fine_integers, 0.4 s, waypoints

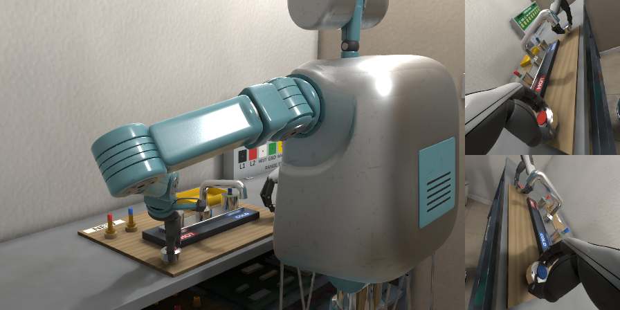R 335 -162 46, 0 0 -100, 70 71 0, 38, tips 15 22 124, 24 74 125, 6 74 125. L 344 245 37, 0 0 -100, -69 72 0, 37, tips 15 -22 124, 24 -73 125, 5 -75 125. Base. Camera -545 1053 546, 64 -73 -23, -75 -66 0
33531,-16194,4625,-11890,-29063,62,3776,1529,2160,12408,2400,7431,12519,553,7440,12473,34432,24490,3674,11733,-29108,-19,3695,1471,-2232,12402,2449,-7326,12512,550,-7528,12483,0,0,0

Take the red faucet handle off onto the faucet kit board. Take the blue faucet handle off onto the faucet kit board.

33553,-16155,3682,-11737,-29132,20,2254,1826,4964,11458,2241,5976,12169,549,6102,12022,34433,24515,3618,11959,-29079,18,2239,1781,-4831,11603,2235,-6002,12225,541,-6235,12098,4,-20,0
